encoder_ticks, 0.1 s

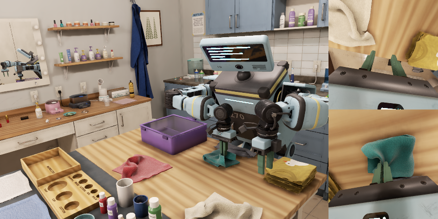R joints 123 5 -95 108 -88 85 -79, 369 52 54, 0 0 -100, 2 -100 0, 5. L joints 134 58 -94 97 97 -96 -52, 526 353 148, 1 0 -100, -100 1 -1, 44. Torso joints 363. Base. Camera 1304 771 619, -61 -75 -27, -76 64 -7
3448,2110,972,3276,1041,3015,1153,5,3569,2712,974,3148,3157,958,1458,44,363,0,0,2048

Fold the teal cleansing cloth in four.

3449,2124,975,3308,1044,3017,1116,2,3569,2712,974,3148,3157,958,1458,44,363,0,0,2048
